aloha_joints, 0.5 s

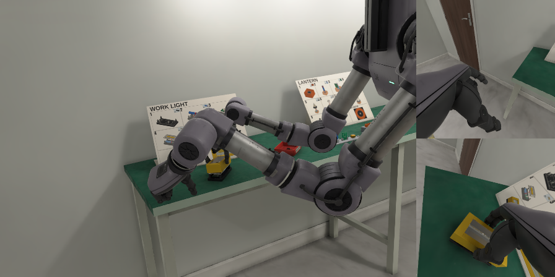R joints 22 8 92 5 -84 10, 577 -324 57, -10 6 -99, 98 -15 -10, 51, tips 16 12 124, 23 78 126, 5 78 125, -12 43 56, -28 41 51. L joints 28 -6 98 17 -88 19, 607 134 143, -3 -51 -86, -100 -3 5, 58, tips 15 3 124, 25 -95 126, 5 -44 74, -11 -40 66, -27 -38 59. Torso joints 437. Base. Camera 337 881 493, 21 -94 -27, -98 -19 -10
[0.485, -0.111, 1.716, 0.295, -1.530, 0.333, 0.60, 0.015, 0.003, 0.124, 0.025, -0.095, 0.126, 0.005, -0.044, 0.074, -0.011, -0.040, 0.066, -0.027, -0.038, 0.059, 0.392, 0.135, 1.613, 0.090, -1.463, 0.170, 0.54, 0.016, 0.012, 0.124, 0.023, 0.078, 0.126, 0.005, 0.078, 0.125, -0.012, 0.043, 0.056, -0.028, 0.041, 0.051, 0.437, 0.000, 0.000, 0.000]

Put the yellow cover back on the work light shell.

[0.485, -0.110, 1.715, 0.295, -1.530, 0.333, 0.60, 0.015, 0.003, 0.124, 0.025, -0.095, 0.126, 0.005, -0.044, 0.074, -0.011, -0.040, 0.066, -0.027, -0.038, 0.059, 0.327, 0.101, 1.638, 0.001, -1.340, 0.155, 0.38, 0.020, 0.053, 0.113, 0.021, 0.056, 0.121, 0.005, 0.058, 0.119, -0.012, 0.043, 0.056, -0.028, 0.041, 0.050, 0.437, 0.000, 0.000, 0.000]
